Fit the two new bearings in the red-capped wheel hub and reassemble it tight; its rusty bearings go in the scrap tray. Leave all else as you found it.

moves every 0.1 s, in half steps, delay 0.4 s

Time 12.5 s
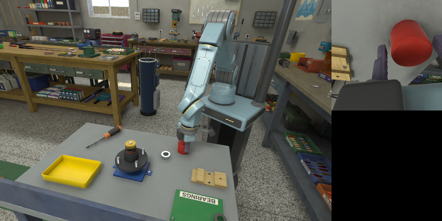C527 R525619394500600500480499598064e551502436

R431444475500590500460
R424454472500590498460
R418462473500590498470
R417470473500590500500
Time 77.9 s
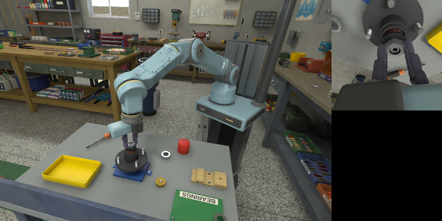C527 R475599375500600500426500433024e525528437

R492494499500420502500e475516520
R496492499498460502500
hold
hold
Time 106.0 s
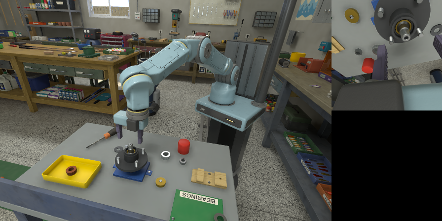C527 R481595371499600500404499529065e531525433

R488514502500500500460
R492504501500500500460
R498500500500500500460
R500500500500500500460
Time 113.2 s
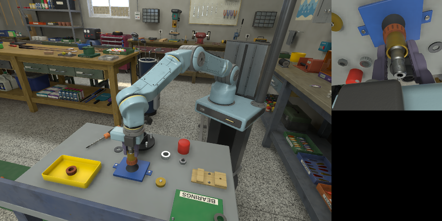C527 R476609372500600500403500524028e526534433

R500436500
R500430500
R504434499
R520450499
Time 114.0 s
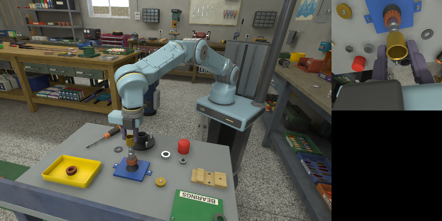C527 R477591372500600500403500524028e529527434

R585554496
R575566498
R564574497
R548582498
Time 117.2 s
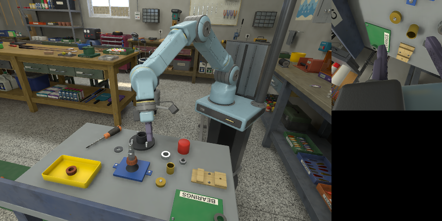C527 R488590369514588454508546589054e530508447

R463568506488554437500
R481570505490548439500
R494554503492534455500
R499536504495520472500
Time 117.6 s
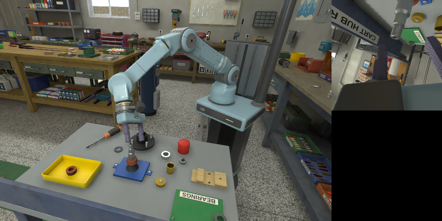C527 R471595371520574436567537564054e518521451

R502516502498508488500
hold
R500500500500500500500
hold
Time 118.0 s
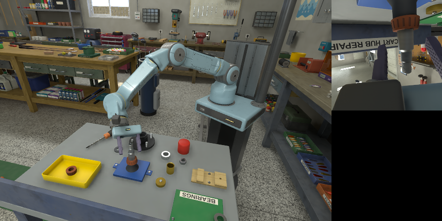C527 R466609372524560423594505533054e509535454

R500504500
R502518500
R502534500
R502544500498500500500
R502540502
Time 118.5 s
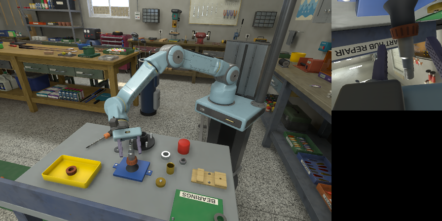C527 R466611372524558422596500529054e508536454

R509526503
R513512504
R511504504
R507502503
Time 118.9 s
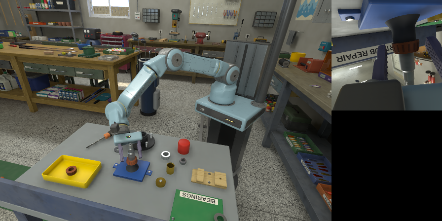C527 R466617372524557421596500529054e507540454

hold
hold
R500500500500500500479
hold
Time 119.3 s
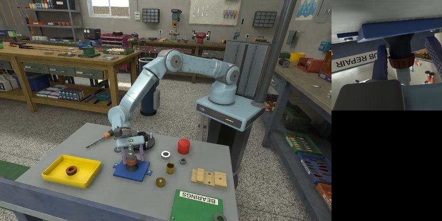C527 R468621373524557421596500529054e506541455

hold
hold
R500498498
R500496498
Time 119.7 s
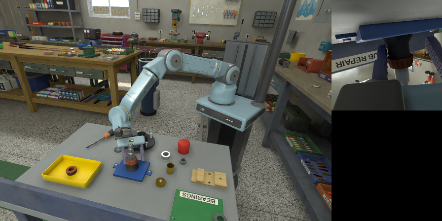C527 R469621373524557421596500529052e506541455

R502492498
R501488496
R503480493
R503476493
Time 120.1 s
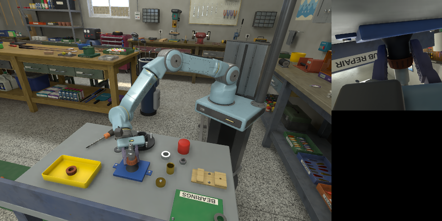C527 R469621373524557421596500529033e506541455

R505474491
R505476491
R505476493
R505478493
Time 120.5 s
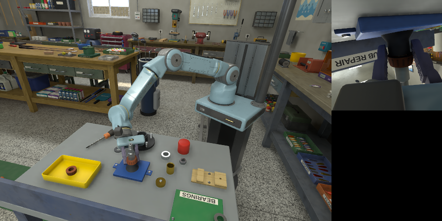C527 R469620373523557422596501529034e507540454

R505482493
R505490493
R505494493
hold
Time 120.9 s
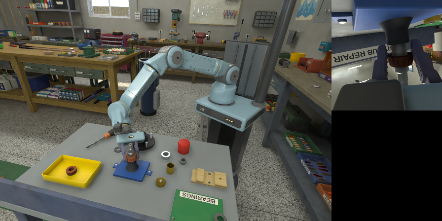C527 R469616372523558422596501529034e508537455

hold
R500500500500500500500
hold
hold
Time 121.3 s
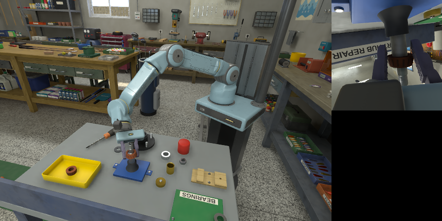C527 R469613372523557421596501529034e508535455

hold
R502500500500500500518
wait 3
R500500498
R495496495
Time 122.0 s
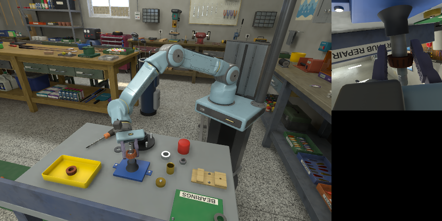C527 R469613372523557421596501529035e508535455

R490492491502500500500
R490484489508500501500
R496476490517500505500
R507478495515500506500
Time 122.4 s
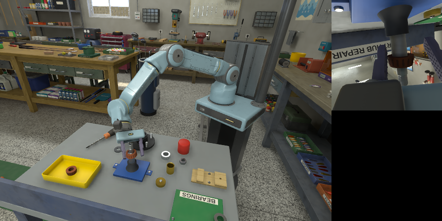C527 R469613372523557421596501529052e508535455

R514488500509500503500
R509500505
hold
hold
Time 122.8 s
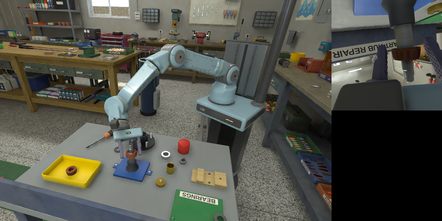C527 R467610370523563425596500530052e511534451

R502500500500500500460
R502500500500500500460
R502500500500500500460
R502500500500500500460
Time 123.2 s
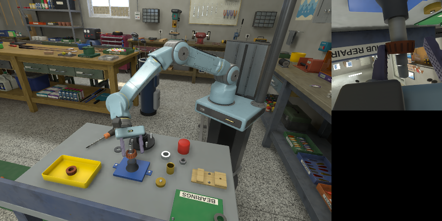C527 R469608370522566428596500529052e513531450

hold
hold
hold
hold
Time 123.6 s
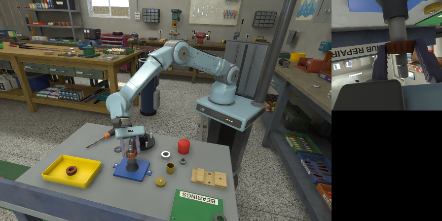C527 R469609370522566428596501529039e513531450

R500488500
R500476500
R500458500
R500444500
R500440502
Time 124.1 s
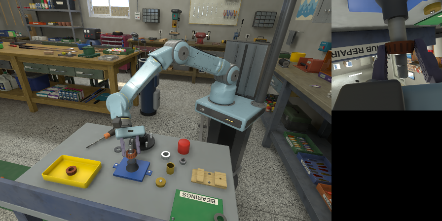C527 R469609370522566428596501529038e513531450

R498446500502502500500
R480454499508516499500
R457464497514530498500
R429484498516544499500
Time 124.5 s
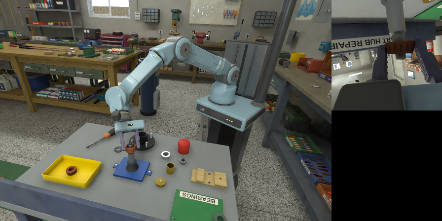C527 R469600370522566428596501529039e515526451

R410506495516554499500
R404520496512558502500
R406532497509560505500
R411544499505560505500
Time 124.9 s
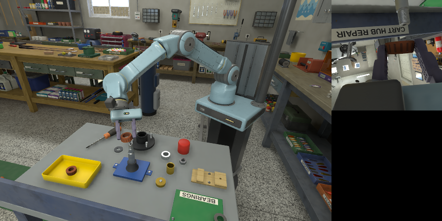C527 R464590370514570430598498518039e518521449

R418554497499560506500
R429566500493560507500
R441574502491558510500
R458578505488552512500
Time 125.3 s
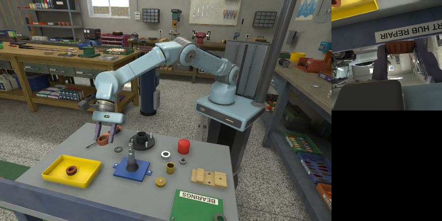C527 R444593369485577438597499476039e519531442

R476576504486546512500
R488556504489534510500
R496536503493520505500
R501518504496510503500
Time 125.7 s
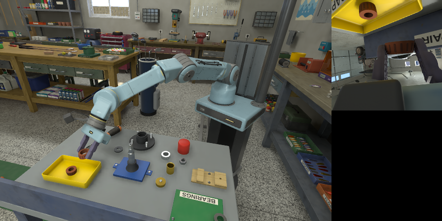C527 R429607369456574449577502436039e519547435

hold
R500502500
hold
hold
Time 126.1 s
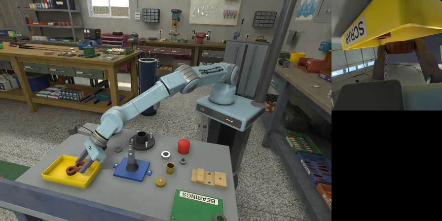C527 R426619369439566457558500419039e523555430

R500508500501500496500
R500516500503500493500
R502522500503500493500
R502518500501502496500
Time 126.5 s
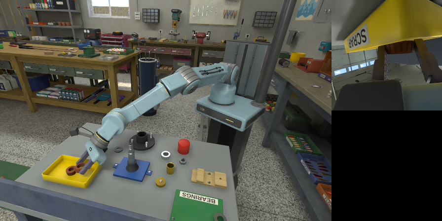C527 R426620370438566458557500418039e523556429

R500514500
R500510500
R500504500
R500502500500500500510
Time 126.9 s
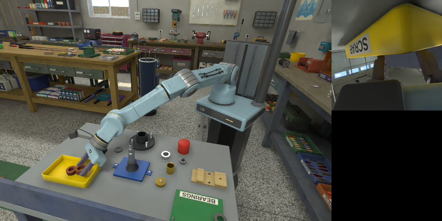C527 R426623370440569459557500418039e523559429

R500502500500500500506
hold
hold
hold
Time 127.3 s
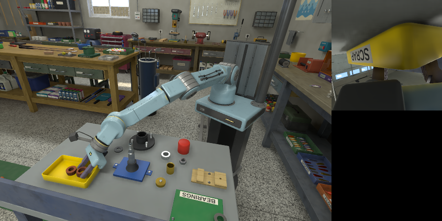C527 R426625370441569459556500417039e523562429

hold
R500492500
R500482500
R500468500
R502458502502496500500
R508440501514476500500
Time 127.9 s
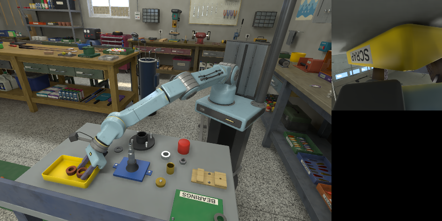C527 R426625370441569459556500417045e523562429

R519426503529456501500
R534420507537440506500
R550424508540432508508
R569432513544428509500
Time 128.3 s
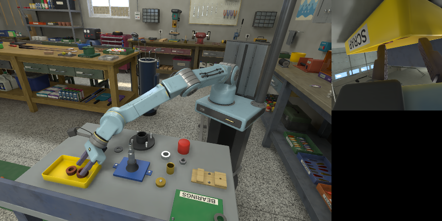C527 R426619370441570459557500418045e523557429

R584446515545426513500
R598462514545422515500
R604478517545420515500
R608494517545418513500
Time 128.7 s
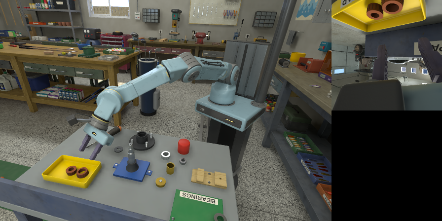C527 R433603371456578456585520451045e524540433

R610504516545418513500
R608518518542418511500
R610528518540416508500
R609538520537416506500
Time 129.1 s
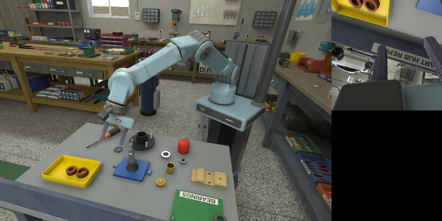C527 R453594374471588463592537514053e533520434

R605546521535416504500
R599556520532416499500
R590564519530418495500
R576572518523422494500
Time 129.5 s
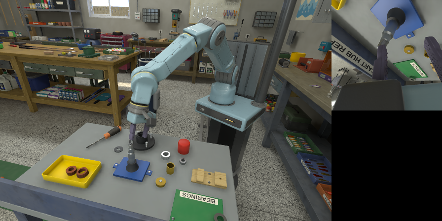C527 R477596378482596477559529575053e543509435

R559572515519430491500
R534558511513448490500
R515538506507466493500
R507520503504482497500
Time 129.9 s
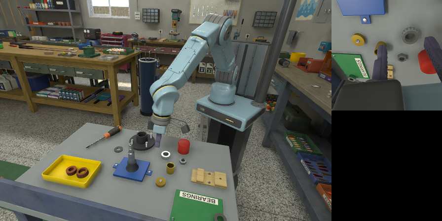C527 R498608383492599492501508600053e548507434

hold
hold
hold
R498508500498502500500
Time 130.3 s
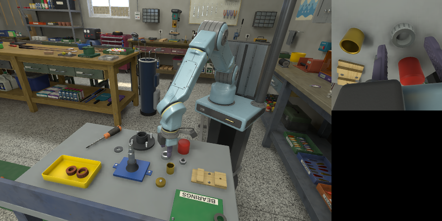C527 R507621385500600500461500592053e544512432

R496516501
R496524503500502498500
R496524503
R495518507
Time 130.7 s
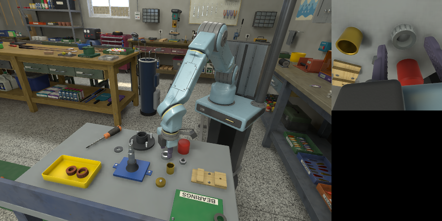C527 R507622385500600500459499591053e544513431

R496510511
hold
hold
R500500500500500500460
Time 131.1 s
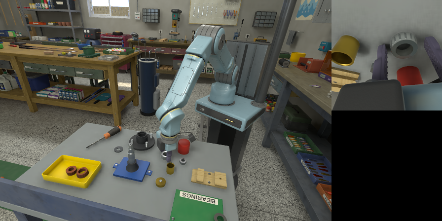C527 R506626386501600500460500591053e542516431

R500500500500500500460
R500500500500500500460
R500500500500500500460
R500500500500500500490
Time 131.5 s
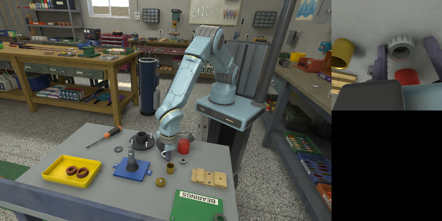C527 R506627387500600500460500591053e541516431

R500500500500500500490
R500500500500500500490
hold
hold
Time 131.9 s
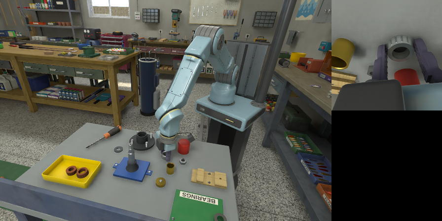C527 R506627387500600500460500591038e541516431

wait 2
R502486500500498500500
R500468500500492500500
R496440499500478502500
R489420496500464502500
R478412487500458500500
R464416480500454500500
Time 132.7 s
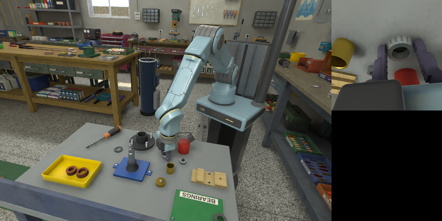C527 R506626387501600500459500591038e542515431

R451424474500454500500
R442432469500454500500
R434444466500454500500
R431458463500456500500
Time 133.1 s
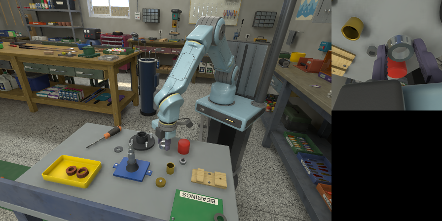C527 R503610386500600500439500579038e542507437

R429474463500458500500
R438492466500464500500
R458508479500476500500
R480514489498484502500
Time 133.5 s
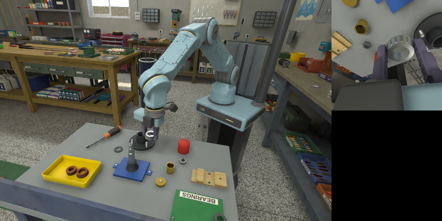C527 R491595379500600500415500553038e536510439

R493510497498492502500
hold
hold
hold
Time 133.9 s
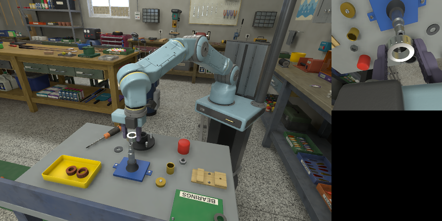C527 R478593372501600501404501529038e529526435

R502512498
R501528496
R501544496
R500552498
